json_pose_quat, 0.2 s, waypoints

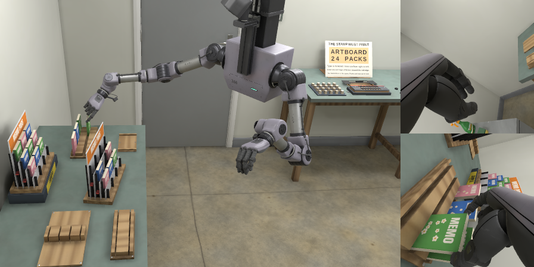R 522 -727 118, 51 -40 -76, 69 72 8, 47, tips 14 4 124, 24 88 125, 5 43 68, -11 40 61, -27 38 55. L 539 355 326, 55 22 -80, -83 24 -50, 14, tips 15 -32 124, 22 -62 125, 5 -61 125, -12 -62 122, -31 -63 110. Base. Camera 1601 1037 1189, -66 -57 -50, -68 73 6
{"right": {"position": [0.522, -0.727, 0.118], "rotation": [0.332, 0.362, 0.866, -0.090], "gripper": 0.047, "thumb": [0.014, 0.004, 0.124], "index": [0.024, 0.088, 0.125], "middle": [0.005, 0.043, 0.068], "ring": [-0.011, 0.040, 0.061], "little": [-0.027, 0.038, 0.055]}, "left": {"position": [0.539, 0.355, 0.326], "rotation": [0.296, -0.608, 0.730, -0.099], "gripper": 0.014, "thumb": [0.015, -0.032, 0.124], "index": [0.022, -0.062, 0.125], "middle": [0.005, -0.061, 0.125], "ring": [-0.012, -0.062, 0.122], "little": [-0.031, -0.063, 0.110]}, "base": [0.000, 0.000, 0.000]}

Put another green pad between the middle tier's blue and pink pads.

{"right": {"position": [0.522, -0.727, 0.121], "gripper": 0.032, "thumb": [0.015, 0.013, 0.124], "index": [0.023, 0.081, 0.126], "middle": [0.005, 0.043, 0.066], "ring": [-0.011, 0.040, 0.058], "little": [-0.027, 0.038, 0.054]}, "left": {"gripper": 0.015, "index": [0.022, -0.063, 0.125], "little": [-0.031, -0.062, 0.109]}}
